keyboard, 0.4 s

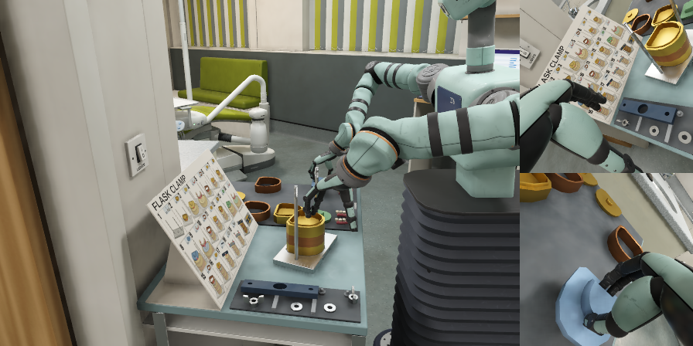R 211 573 1443, 0 100 0, -98 0 21, 33, tips 13 17 104, 18 62 105, 4 63 105. L 128 376 731, 0 100 0, 71 0 -70, 81, tips 13 10 103, 18 -89 104, 3 -90 105. Base. Camera 1396, -1 35 94, 100 4 0

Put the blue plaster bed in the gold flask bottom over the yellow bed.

R> a39 r39 s72 e3 x15
